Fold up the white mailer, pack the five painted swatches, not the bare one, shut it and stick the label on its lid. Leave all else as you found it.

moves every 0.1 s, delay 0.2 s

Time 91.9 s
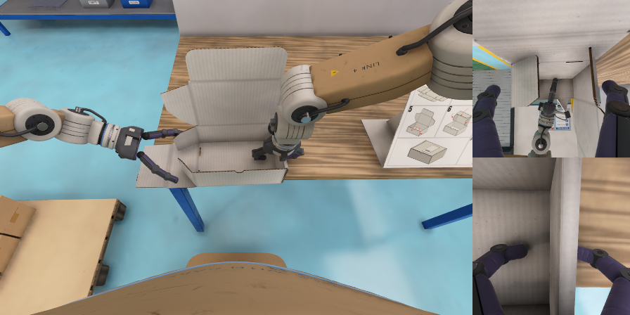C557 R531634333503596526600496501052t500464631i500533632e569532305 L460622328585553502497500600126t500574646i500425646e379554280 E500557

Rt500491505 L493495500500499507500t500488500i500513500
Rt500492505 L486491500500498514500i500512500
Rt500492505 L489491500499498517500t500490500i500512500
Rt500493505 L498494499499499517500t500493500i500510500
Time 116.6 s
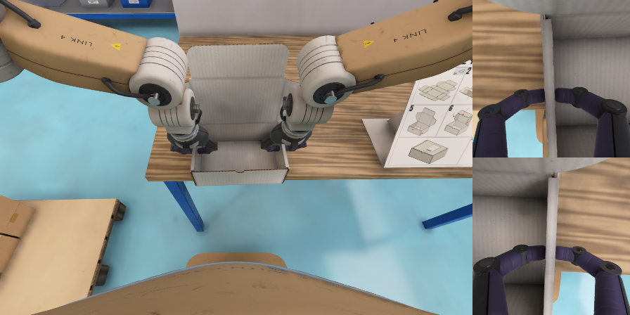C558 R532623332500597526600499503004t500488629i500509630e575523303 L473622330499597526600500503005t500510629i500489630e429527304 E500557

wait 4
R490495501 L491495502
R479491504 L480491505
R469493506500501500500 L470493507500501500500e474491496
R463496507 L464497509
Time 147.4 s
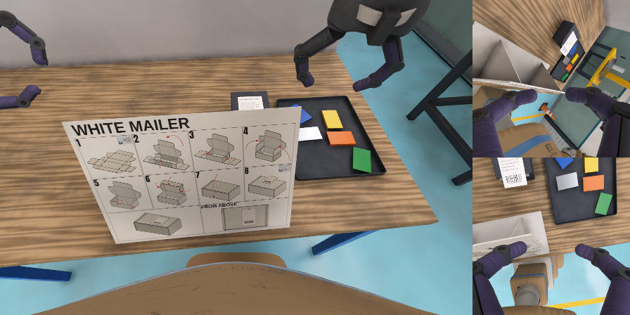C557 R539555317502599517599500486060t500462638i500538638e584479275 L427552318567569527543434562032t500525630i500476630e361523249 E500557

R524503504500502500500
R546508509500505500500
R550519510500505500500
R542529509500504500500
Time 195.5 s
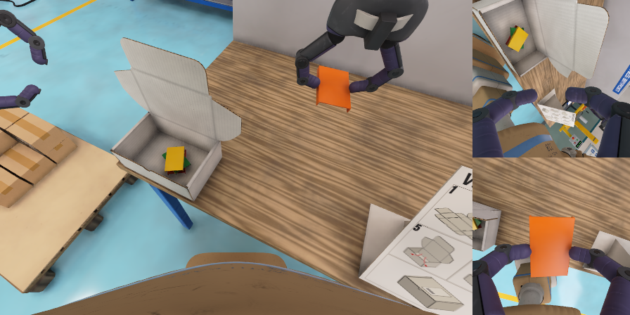C558 R540556316503599514598500481044t500468631i500529630e585478274 L428552317567569527543434562032t500525630i500476630e362523249 E500557

B507545530
B506539525
B505530520
B504524516
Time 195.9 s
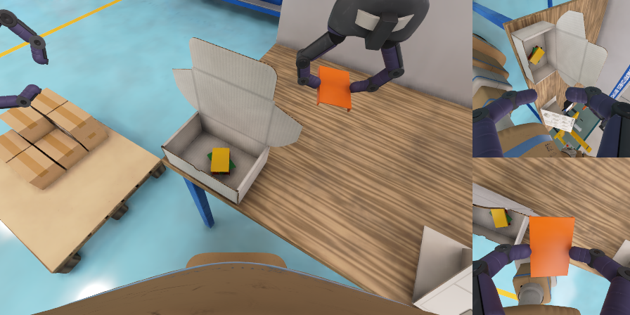C558 R540556316503599514598500481044t500468631i500529630e587478273 L428552317567569527543434562032t500525630i500476630e364522250 E500557

B503518512
B502510506
hold
hold
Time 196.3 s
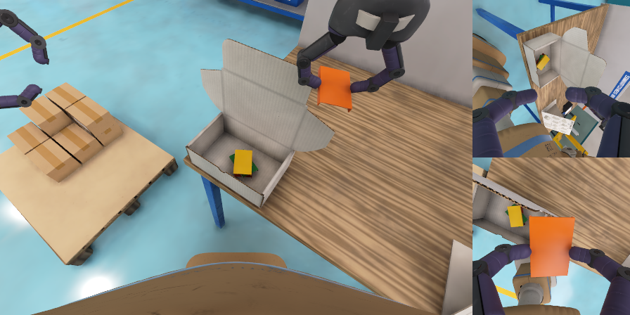C557 R540556316502599514598500481044t500468631i500529630e585478274 L428552318567569527543434562032t500525630i500476630e362522250 E500557

Rt500503499i500492497
hold
hold
R491506498500492500500
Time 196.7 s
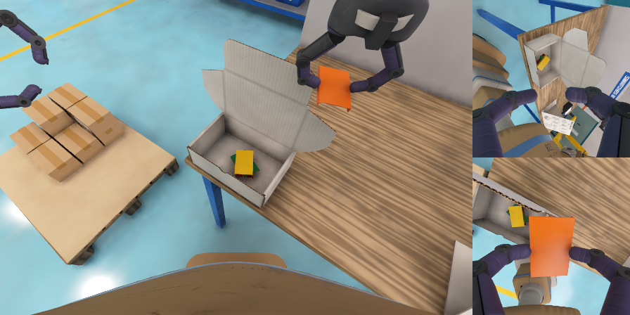C557 R539556316502599514598500481044t500468631i500528630e583478274 L427552318567569527543434562032t500525630i500476630e361522249 E500557

R484514497500484500500
R481517497500481500500
R480518496500480500500
R480517496500481500500
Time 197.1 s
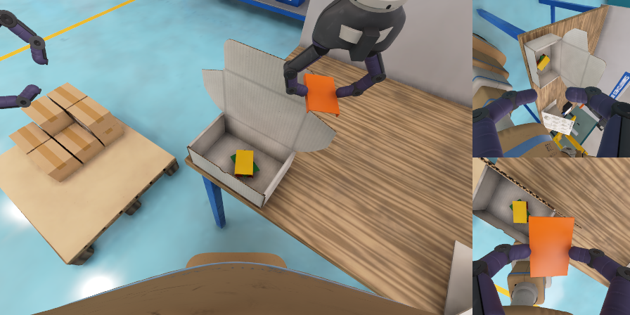C557 R533562316500599514600500500044t500468631i500528630e581480277 L427552318567569527543434562032t500525630i500476630e361522249 E500557

R480517497500481501500
R480517497500481501500
R481517497501481500500
R481519498501482500500
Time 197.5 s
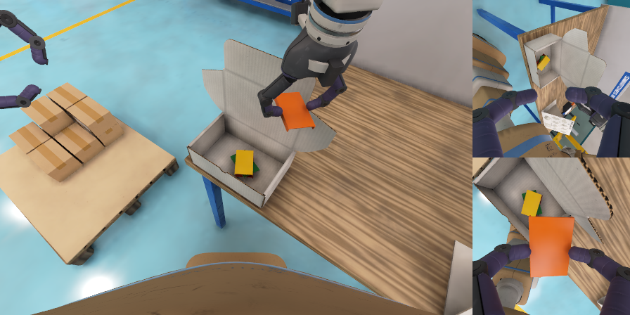C557 R524570315496599513596500529044t500468631i500528630e575483282 L427552318567569527543434562032t500525630i500476630e361522249 E500557

R481523500500485501500
R481533505500491501500
R482543511
R482548514
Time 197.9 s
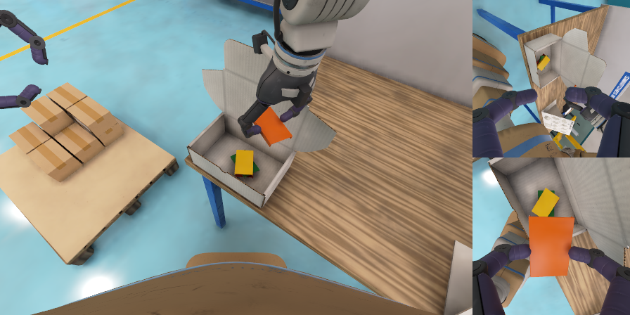C557 R515581316494599512587500548044t500468631i500528630e568489288 L428552318567569527543434562032t500525630i500476630e361522250 E500557

R483548514
R488550513e476535515
R494550513e484539515
R498552510e492548517
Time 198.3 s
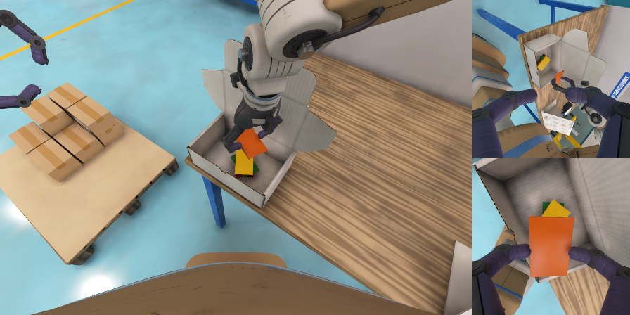C558 R508603322494599512587500549044t500468631i500528630e557504296 L428552317567569527543434562032t500525630i500476630e362522249 E500557

R501551506e496550515
R502536502e499536509
R502519500
R502508499
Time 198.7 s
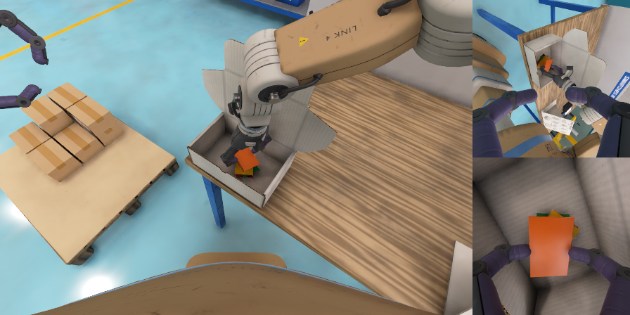C558 R507625325493599512587500549044t500468631i500528630e554522301 L428552317567569527543434562032t500525630i500476630e361522249 E500557

hold
hold
hold
hold
hold
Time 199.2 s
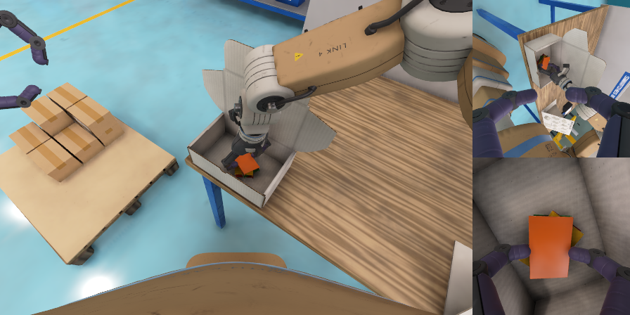C558 R507626326493599512587500549044t500468631i500528630e554524302 L428552317567569527543434562032t500525630i500476630e361523249 E500557

R500499499
hold
R500499499
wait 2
Rt500503499i500495498
Rt500501500i500498500
R501499499t500499501i500501500
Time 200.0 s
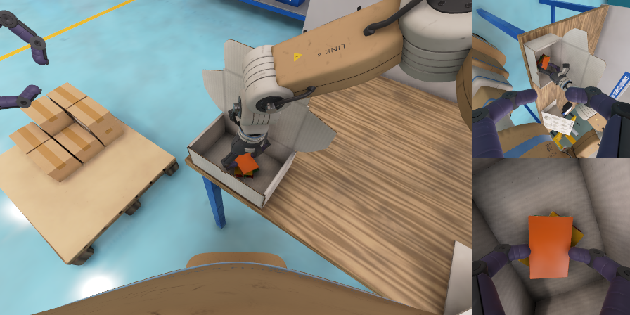C558 R507626326493599512587500549044t500468631i500528630e554524302 L428552317567569527543434562032t500525630i500476630e361523249 E500557

Rt500497505i500503500
Rt500495507i500505503
Rt500495507i500509508
Rt500493505
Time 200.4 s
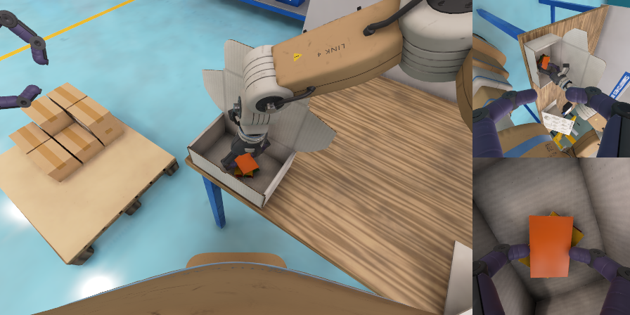C558 R507626326493599512587500549048t500465634i500529630e554524302 L428552317567569527543434562032t500525630i500476630e361523249 E500557

Rt500495502i500506505
Rt500498499i500502502
Rt500502497
R501495498t500503497i500499500
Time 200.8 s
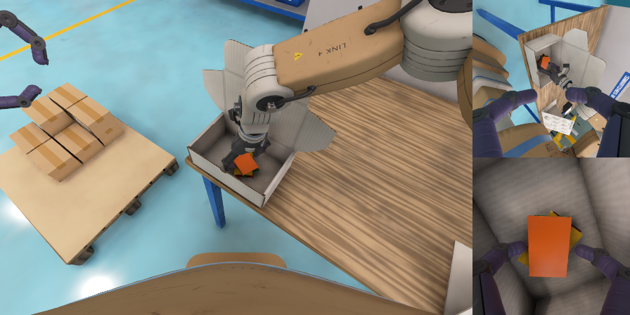C558 R507626326493599512587500549062t500459640i500538638e554524302 L428552318567569527543434562032t500525630i500476630e361522249 E500557

R501476497t500501499
R502455495
R502446492
R503446489
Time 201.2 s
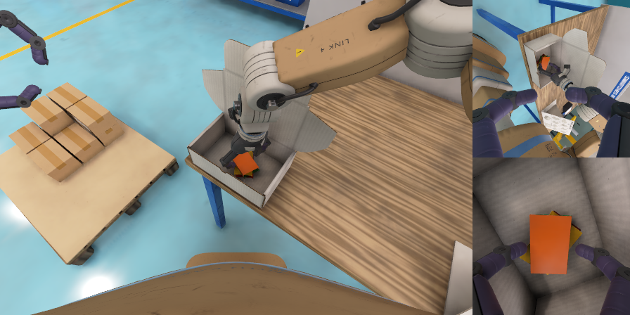C558 R507620325493599513587500549059t500462637i500538638e556517300 L428552317567569527543434562032t500525630i500476630e361522249 E500557

R509447486501500501500
R516449484504500502500
R519450484505500503500
R521450485505500503500
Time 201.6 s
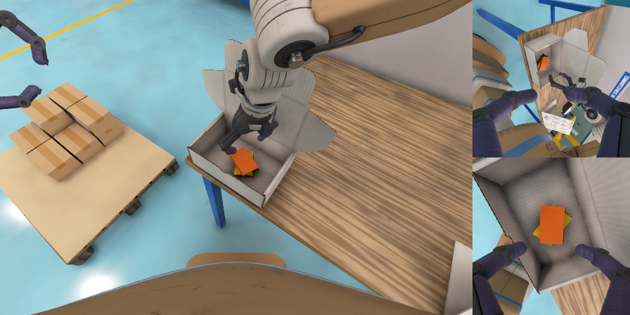C558 R510594320491598516587500549060t500461637i500538638e565501296 L428552317567569527543434562032t500525630i500476630e362523249 E500557

R524451488505500503500e533469477
R528455492504501502500
R533457498503501502500
R537458503503500502500
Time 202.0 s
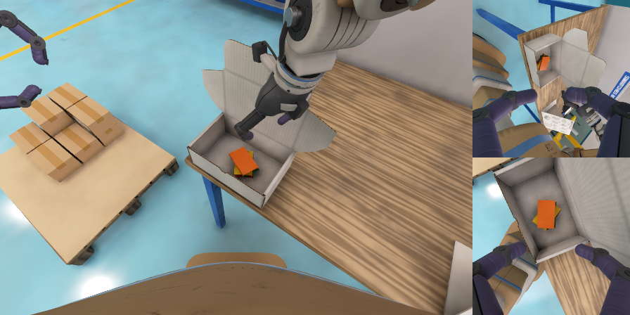C557 R520574315486596525587500548060t500461637i500538638e580488286 L428552318567569527543434562032t500525630i500476630e361522249 E500557

R539460505503500502500
R537462505503500501500
R523476502
hold
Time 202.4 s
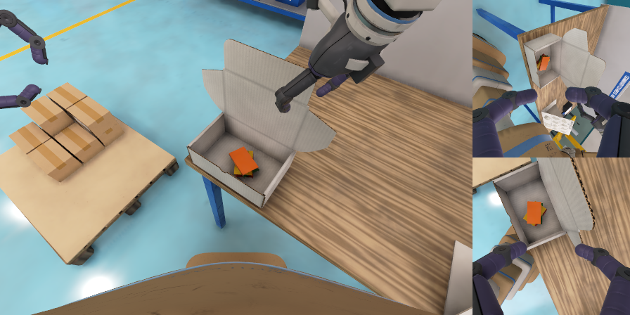C557 R535556317483594530587500549060t500461637i500538638e597484276 L427552318567569527543434562032t500525630i500476630e361522249 E500557

hold
hold
R502499499
B499497498
